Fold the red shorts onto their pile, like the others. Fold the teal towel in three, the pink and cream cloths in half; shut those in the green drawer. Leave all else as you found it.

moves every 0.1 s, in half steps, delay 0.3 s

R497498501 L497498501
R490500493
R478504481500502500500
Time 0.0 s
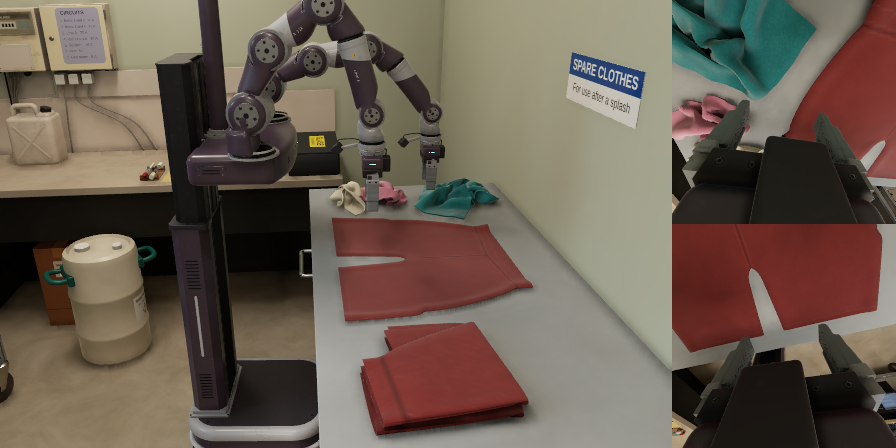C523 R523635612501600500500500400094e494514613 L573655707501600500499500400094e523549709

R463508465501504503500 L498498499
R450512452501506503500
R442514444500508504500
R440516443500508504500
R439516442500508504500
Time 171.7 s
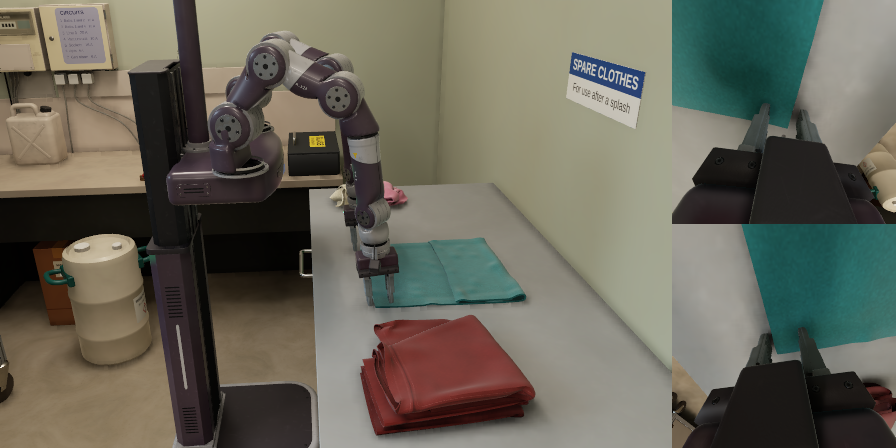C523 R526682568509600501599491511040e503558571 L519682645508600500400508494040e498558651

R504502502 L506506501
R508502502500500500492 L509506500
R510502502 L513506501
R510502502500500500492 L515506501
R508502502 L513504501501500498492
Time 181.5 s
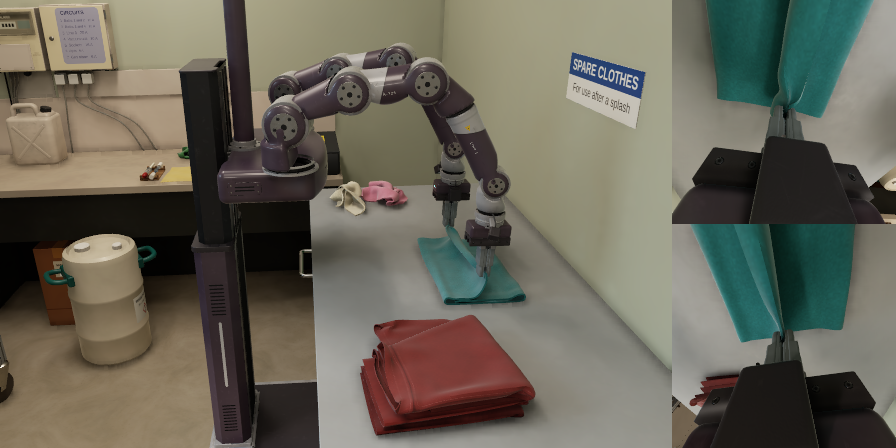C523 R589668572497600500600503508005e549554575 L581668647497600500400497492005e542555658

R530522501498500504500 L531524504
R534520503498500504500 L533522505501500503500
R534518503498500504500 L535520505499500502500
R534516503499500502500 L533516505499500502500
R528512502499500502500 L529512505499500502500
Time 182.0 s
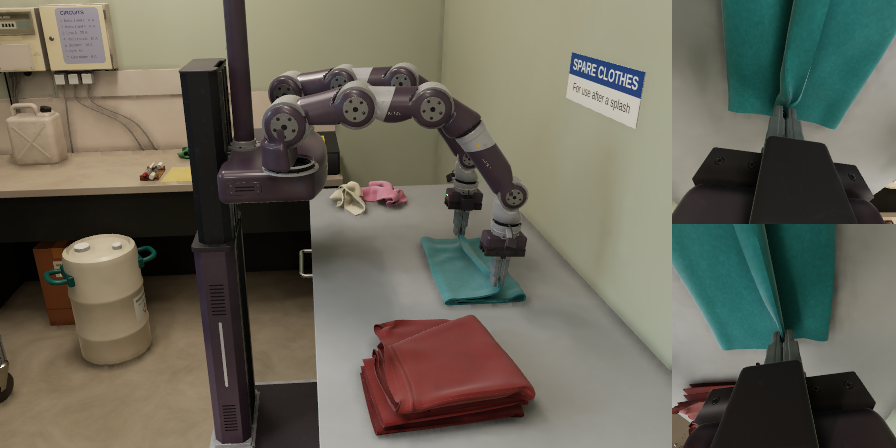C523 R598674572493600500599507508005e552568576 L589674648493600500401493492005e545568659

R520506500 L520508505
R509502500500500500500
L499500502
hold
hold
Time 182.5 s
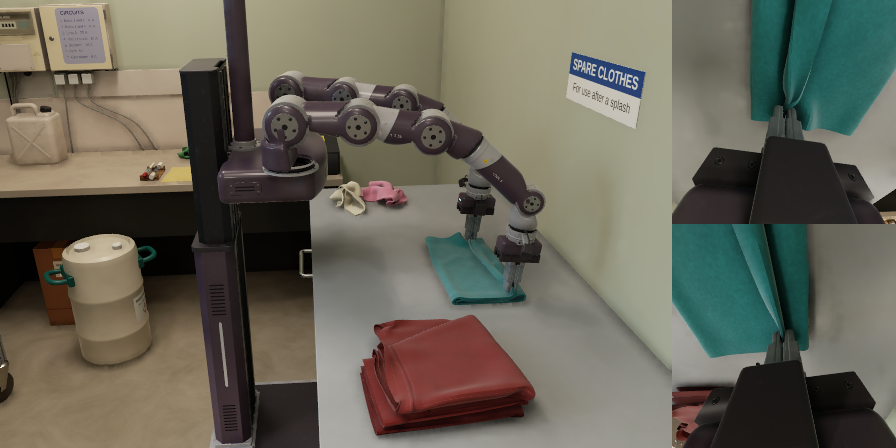C523 R605678573491600499599509508005e552581577 L596678648492600499401492492005e545581661

R498496499499500493500 L507496508501500494500
R498494499500500487500 L515494511501500487500
R496492500501500489500 L509494509502500490500
L502496505
hold
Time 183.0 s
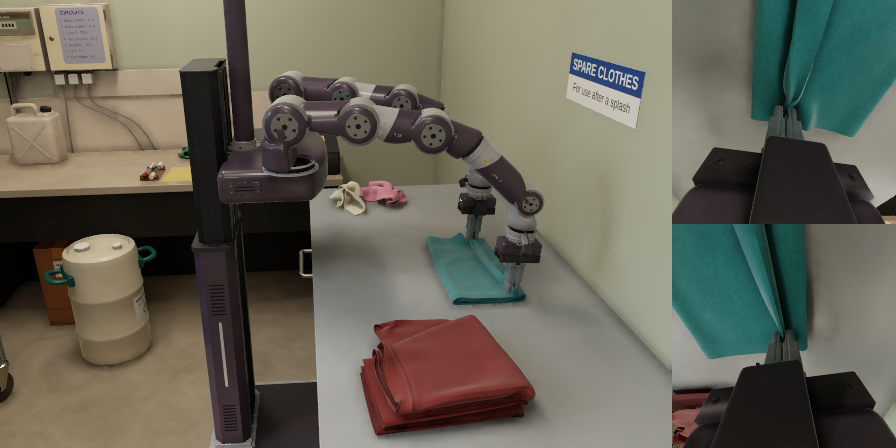C523 R605677573497600500600503508005e552577577 L599677649497600499400497492005e545579661

hold
hold
R501496498498500499531 L500498504500500500530
R503494499 L502496505
R502496501
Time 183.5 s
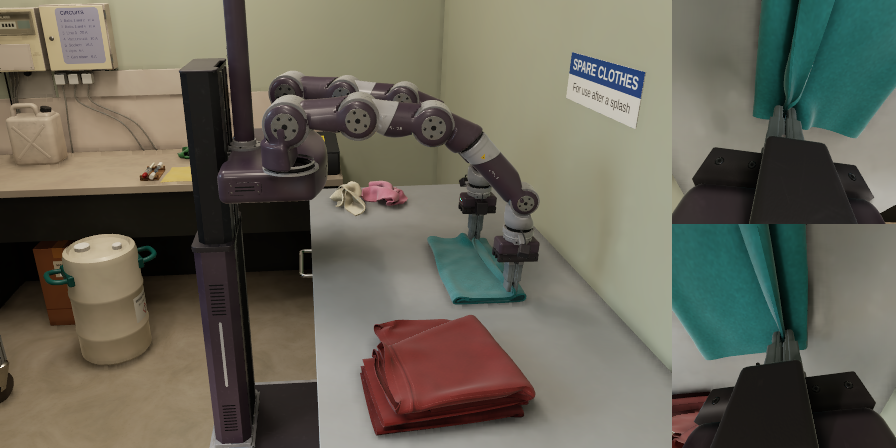C523 R605677573498600500600502508005e552575576 L599677649498600500400498492007e545578661

hold
hold
hold
hold
hold
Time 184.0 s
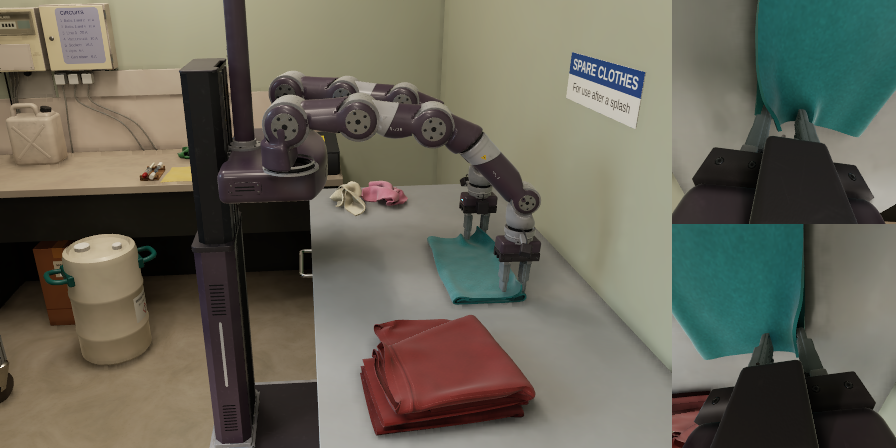C523 R606677572498600499600502508036e552576577 L600677650498600500400498492035e545579661

R508492502501500494500 L509492500501500494500
R519484502501500487500 L520486500501500487500
R515470501502500486500 L516470503501500485500
R508454502501500487500 L506456505500500487500
R495440502500500491500 L496438505500500491500
R483432503 L484432506
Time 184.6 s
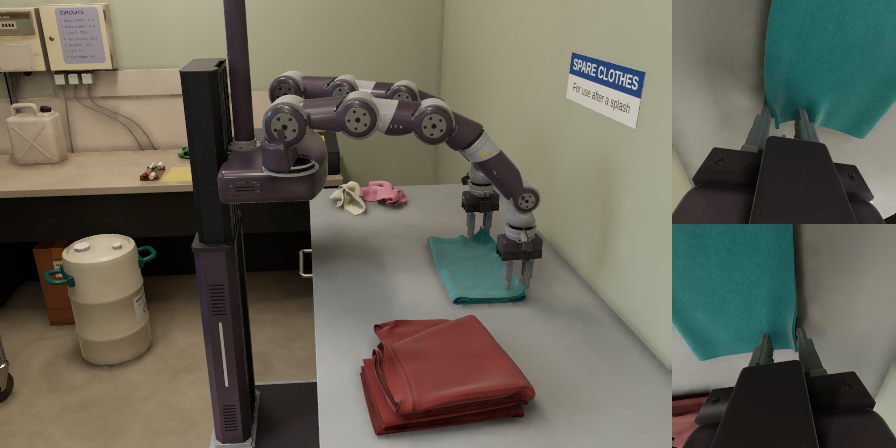C523 R609674572505600501600495508036e552571576 L603674650505600500400505492035e545574661

R475434502 L476434509
R468442503 L468442512
R459446503 L462448515
R450450503 L456450519
R442454501 L447454524
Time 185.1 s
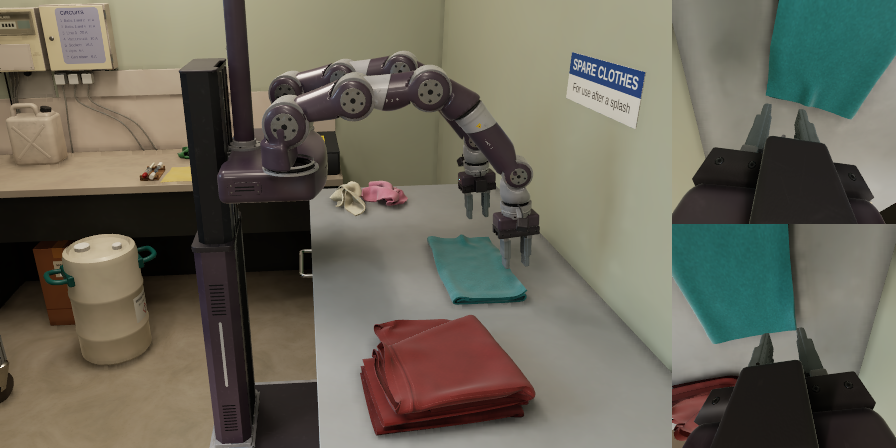C523 R605658573510600500599490508036e549552576 L599658651510600500401510492035e543554662

R437458503 L443458526
R444468502 L450468523
R455480501 L461480517
R475490502 L478490509
hold
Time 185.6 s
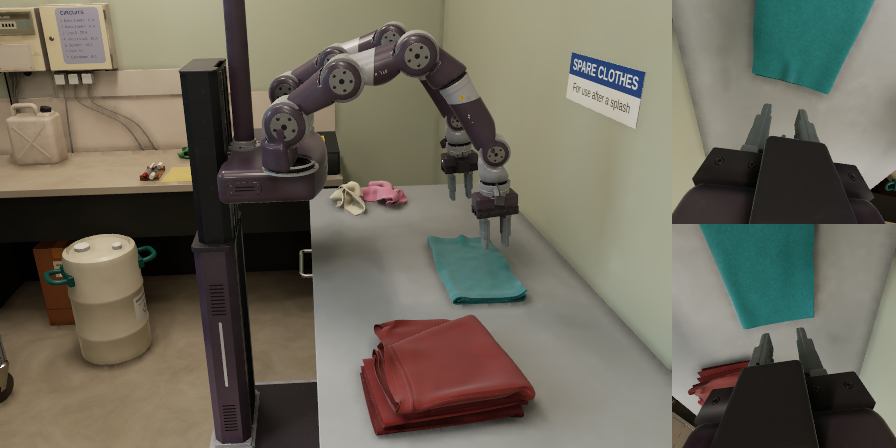C523 R591647573510599500599490508036e541535576 L586647657510600500401510491035e536537665

R497498501
hold
hold
L496498503 B499506500
B498517501
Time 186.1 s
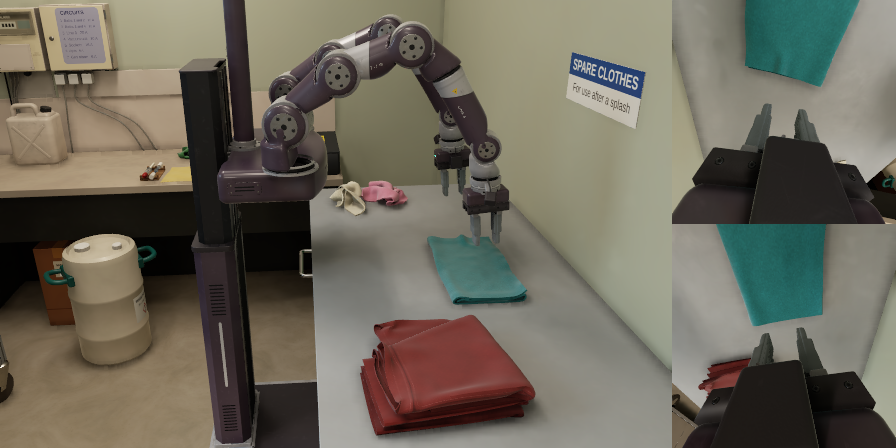C523 R588646573509600500599491508036e539533576 L584646658509600500401509492035e535535665

B496530502
B495541503
B494550503
B493557504
B491562504
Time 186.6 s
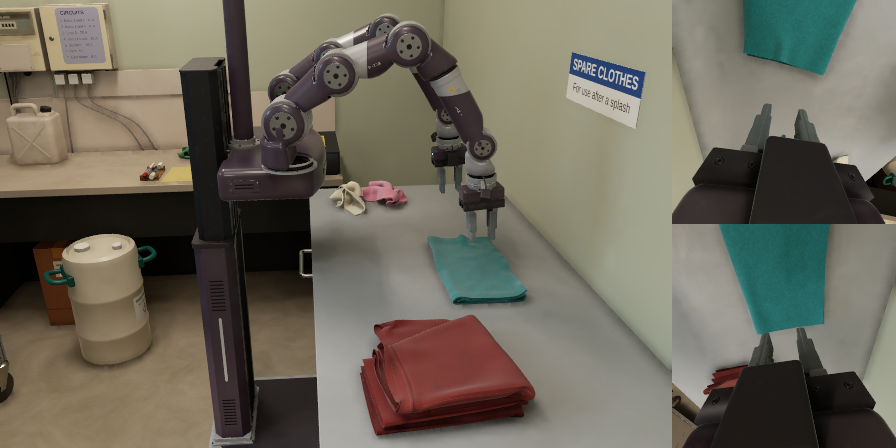C523 R585646588509600501599491509036e537533589 L581646673509600501401509491035e533535678

B491565504
R497498501 B492564504
B492561504
B493555504
B494547504
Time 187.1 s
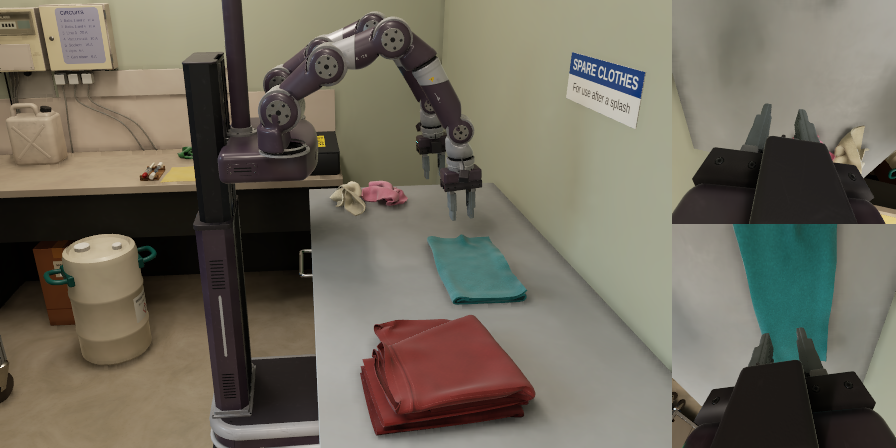C523 R579646623509600501599491510036e532533622 L574646708509600500401509489035e526535711

B495537503
B496526502
B498513501
hold
hold
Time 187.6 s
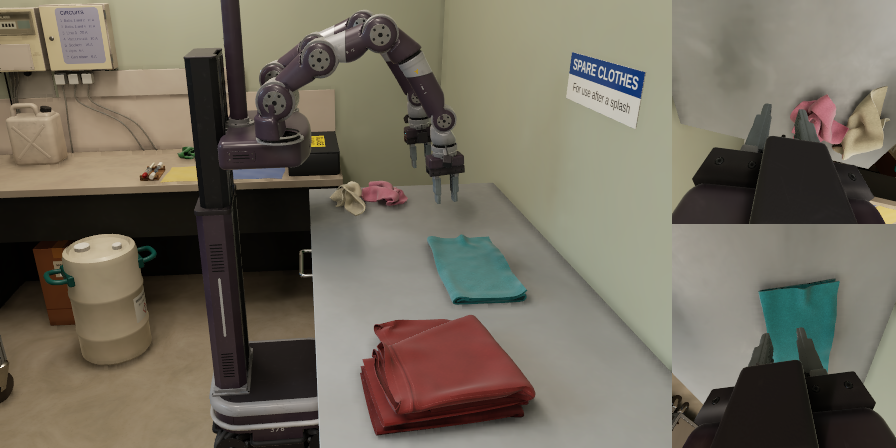C523 R575645645509600500599491512036e527533646 L569646730509600500401509488035e520535735

hold
hold
hold
R483496517500506500503 L498496508500500500506
R468498531499512502500 L501494512499502502500
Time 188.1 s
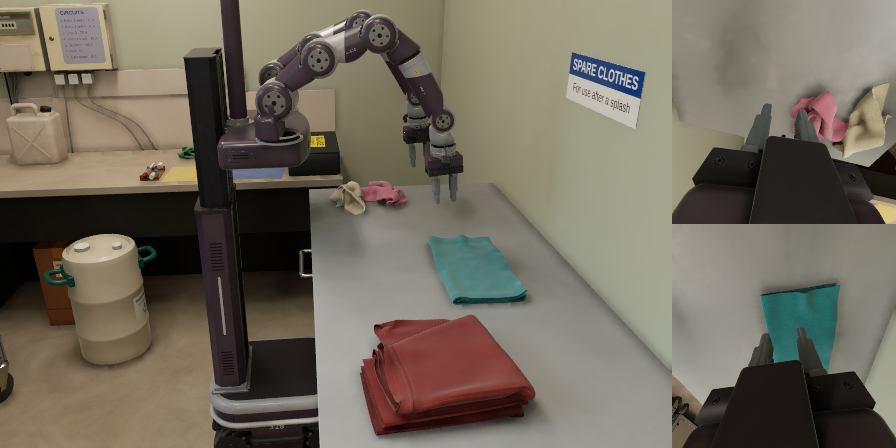C523 R576646644509600501599491512036e527533647 L569646729509600501401509488035e520535736

R451502548501518503500 L501490516
R441502561500524504500 L501488522500502504500
R434502564500526504500 L502488525500502504500
R434506566502526505500 L503488526500502504500
R435508567502526505500 L504488524
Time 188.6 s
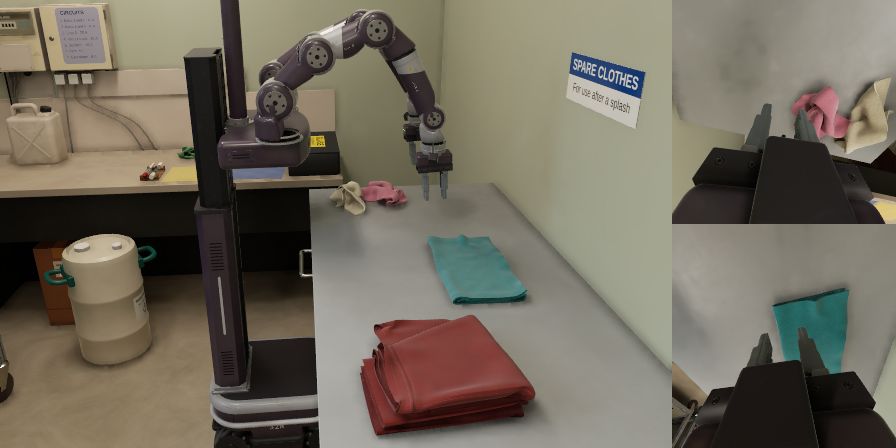C523 R565646656507600499600493496039e525530653 L570644734506600500401506490041e520534738

R438510566502526505500 L503490521498502504500
R441510565502526505500 L503490521500502504500
R441512565502528505500 L502492523500502504500
R441512565502528505500 L502492523500502504500
R443512566502526505500 L502492523
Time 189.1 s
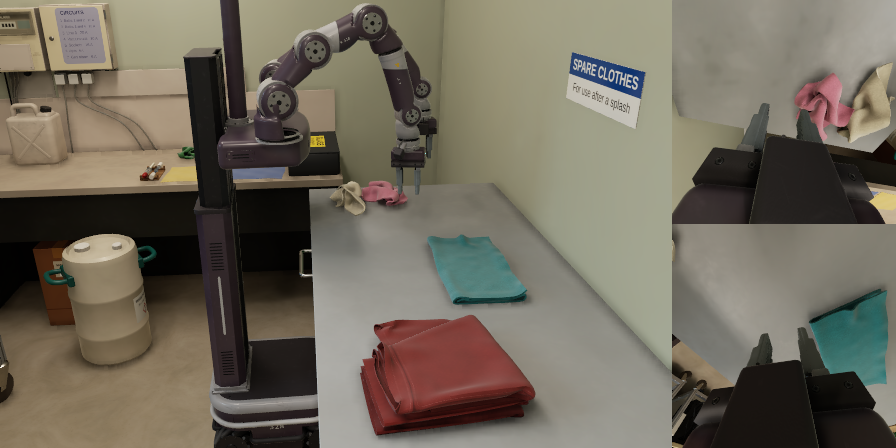C523 R548649673503600499596497472039e520527665 L571641740502600500400502492041e521535742

R445516565503528504500 L503494521499504502500
R446518563503532504500 L505494522
R448522564503534504500 L505494522500504500500
R448526564503532504500 L504496520502506501500
R450532565502532501500 L504496520502506501500
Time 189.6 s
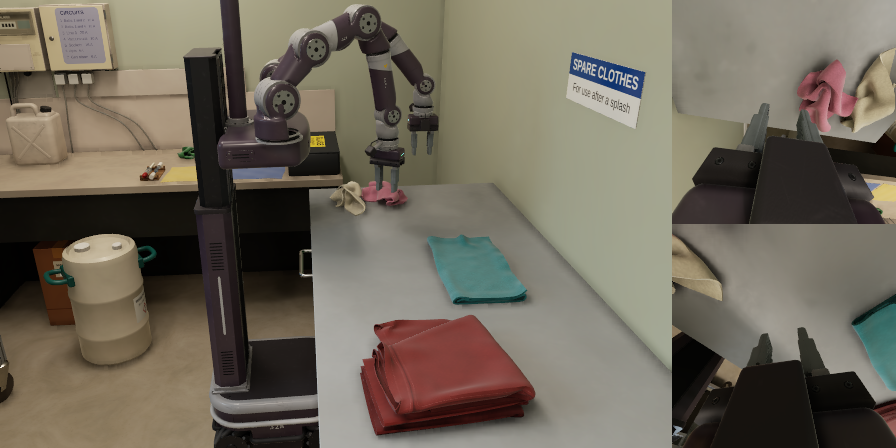C523 R535653689500600500586500449039e516529679 L572640746500600499400500494041e521536746

R452534564502534501500 L504496520501506498500
R455536563503534504500 L504496520
R458536562503532504500 L502496519500504500500
R466530553504526502500 L502496514500504500500
R478522538504518500500 L502496510500504500500
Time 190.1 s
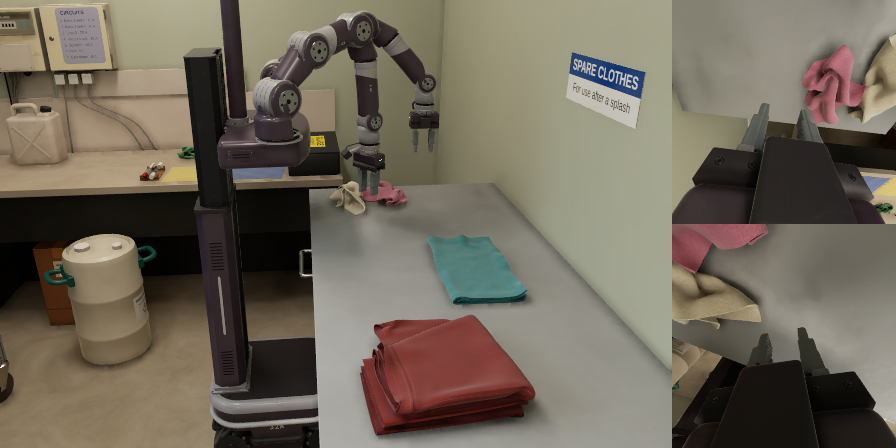C523 R522662706498600501566502425039e511537695 L574640751500600500400500499041e522536749

R489510519504510502500 L500498504
R497502507
hold
R498498499
hold
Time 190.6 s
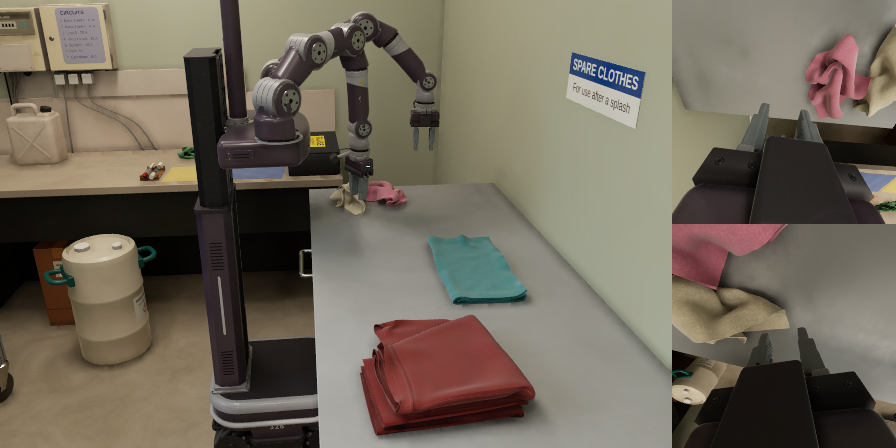C523 R516667714497600503554504416039e508542701 L575639754500600499400500502041e522537751

hold
hold
R501498498 L497496496
R502500496
L497498496
hold
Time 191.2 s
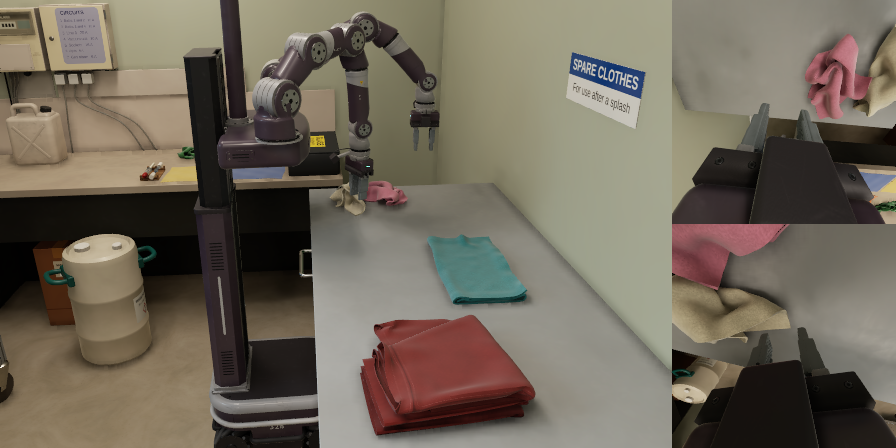C523 R517667714497600504555505416039e507542701 L575639754500600500400500502041e522537750

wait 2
R493504501
R488510501
R486518502
R487522505
R489524504
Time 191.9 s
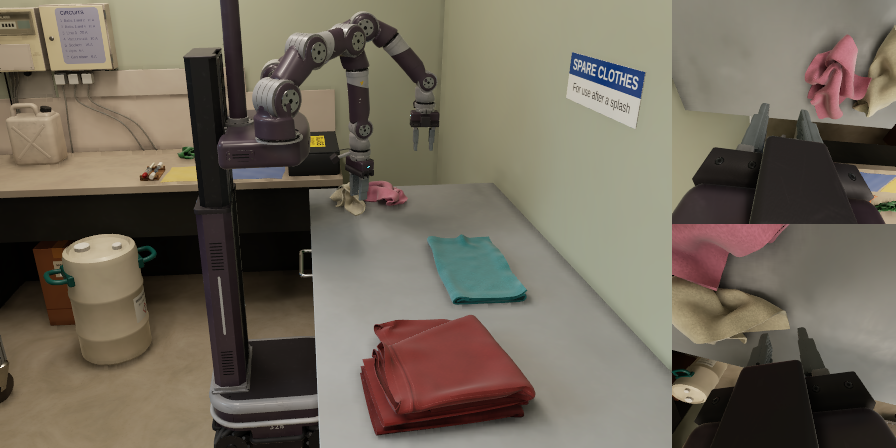C523 R516668715497600504555505416039e507543701 L575639754500600500400500502041e522537750

R494526504
R500528504
R503528504
R505526503
R505526503
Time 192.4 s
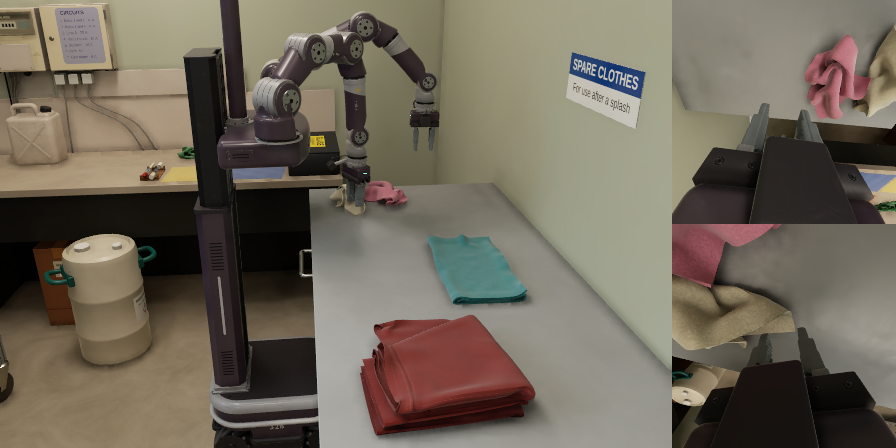C523 R514675716497600503555505416039e506550703 L574639754500600500400500502041e522537750

R504522502501500498500
R500514500
R500506500
hold
hold
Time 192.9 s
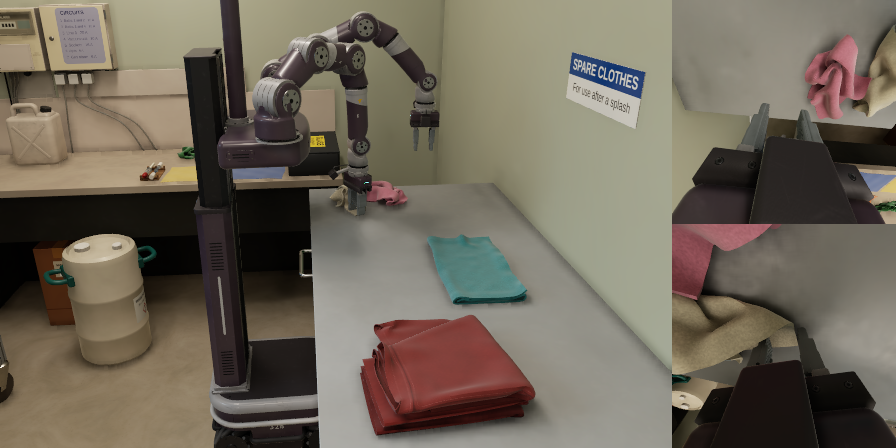C523 R515682717497600503555504416039e508557704 L575639754500600500400500502041e522537750

R497502501500500500492
R496502503
R494502504
R494502504498500499492
R494502504
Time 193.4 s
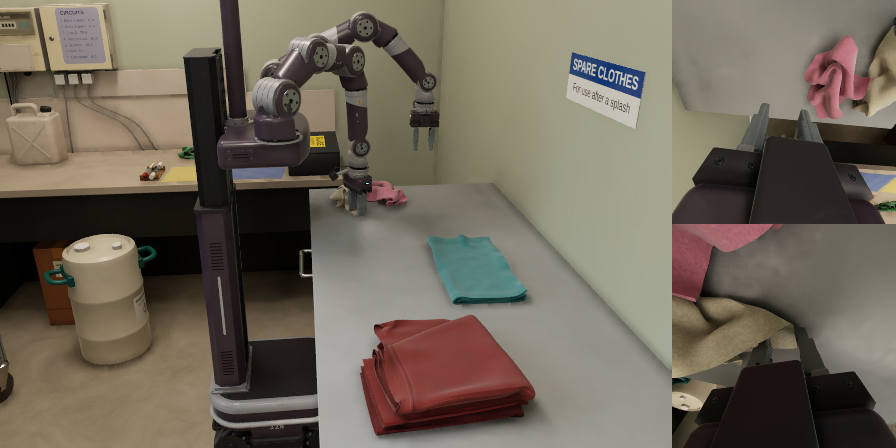C523 R515682717497600504555505417031e507557704 L575639754500600500400500502041e522537750

R494502504500500500492
hold
R496502498500500500494
hold
R497504496498500499497
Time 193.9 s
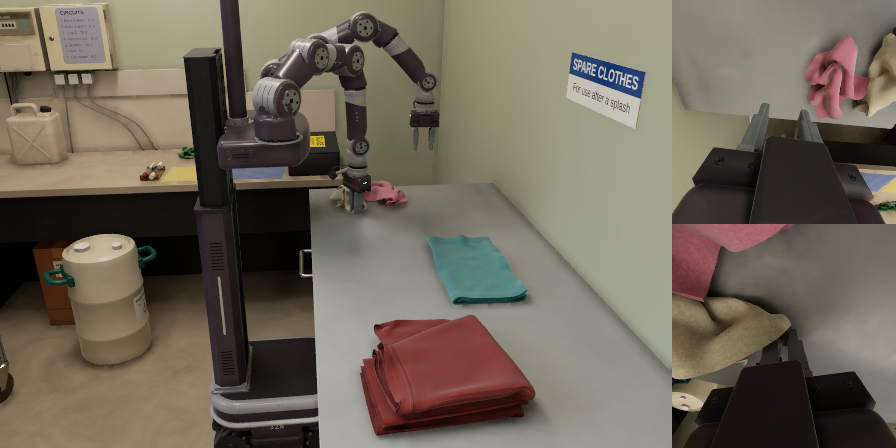C523 R515682719497600504555505416015e507557706 L574639754500600500400500502041e522537750

hold
hold
hold
R497504496500500500497
R498502495
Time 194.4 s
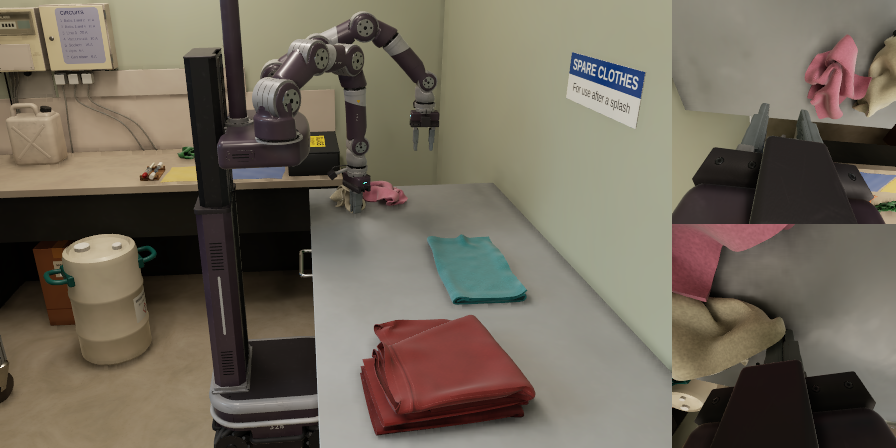C523 R514682719497600503555504416006e507557706 L574639754500600500400500502041e522537750

R503490488
R511478481496500498500
R518464475495500496500
R520454472495500496500
R522448468
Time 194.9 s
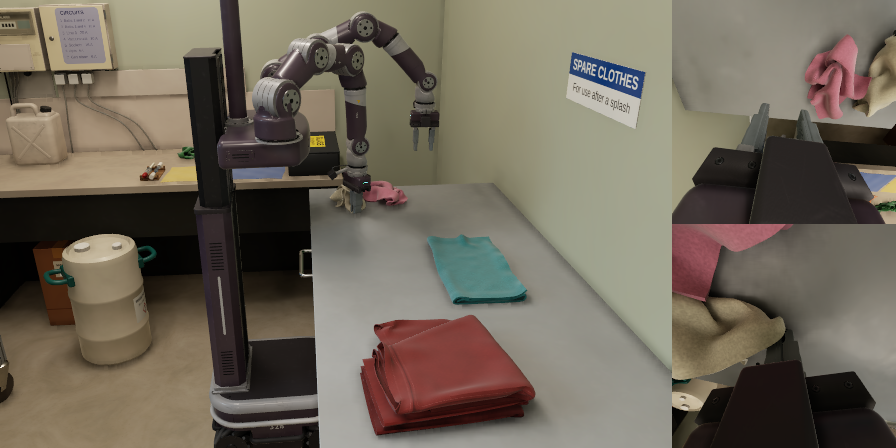C523 R515681718497600503555504417005e508554705 L574639754500600499400500502041e522537750

R525444465496496498500
R530442463496492498500
R533440463496490498500
R536438466498490499500
R537436469499490502500
